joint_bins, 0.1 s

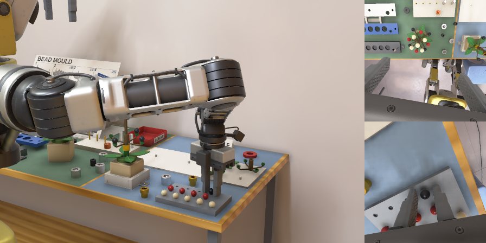R joints 101 42 -124 91 -81 64 47, 479 -237 22, 0 0 -100, -3 -100 0, 26. L joints 153 40 -124 76 132 -113 30, 400 280 441, 0 0 -100, 0 -100 0, 110. Torso joints 350. Base. Camera -400 -930 527, 71 65 -28, 67 -74 0

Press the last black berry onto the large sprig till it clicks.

128 128 128 128 128 128 128 59 128 128 128 128 128 128 128 255 128 128 128 128
